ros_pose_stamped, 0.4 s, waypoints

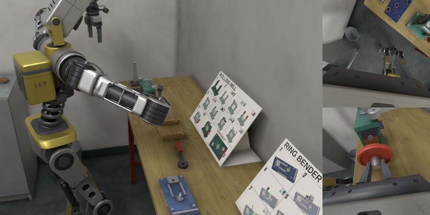R 436 -88 73, 29 80 -53, 94 -34 0, 26. L 339 342 342, 0 0 -100, 0 -100 0, 110. Base. Camera -307 -1277 815, 49 74 -46, 83 -55 1
right_pose: {position: {x: 0.4356, y: -0.0877, z: 0.0732}, orientation: {x: -0.715, y: -0.501, z: -0.399, w: 0.279}}
right_gripper: {position: 0.0261}
left_pose: {position: {x: 0.3389, y: 0.3423, z: 0.3423}, orientation: {x: 1.000, y: 0.001, z: 0.000, w: 0.000}}
left_gripper: {position: 0.1100}
base: {forward: 0.0000, left: 0.0000, turn_left: 0.000}

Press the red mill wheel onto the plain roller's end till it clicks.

right_pose: {position: {x: 0.4396, y: -0.0756, z: 0.0753}, orientation: {x: -0.715, y: -0.498, z: -0.404, w: 0.278}}
right_gripper: {position: 0.0162}
left_pose: {position: {x: 0.3388, y: 0.3423, z: 0.3424}, orientation: {x: 1.000, y: 0.000, z: 0.000, w: 0.000}}
base: {forward: 0.0002, left: 0.0000, turn_left: 0.000}
